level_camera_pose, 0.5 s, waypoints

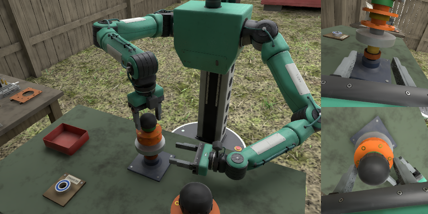R -64 508 654, 1 100 0, 81 -1 59, 72. L 28 631 621, -94 0 33, 33 0 94, 70. Base. Camera 715, -2 57 82, 100 4 0
R484627414501600500581499559072 L507658405406500533533500594070 B500500500

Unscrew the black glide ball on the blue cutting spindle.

R484627414500600500588500453072
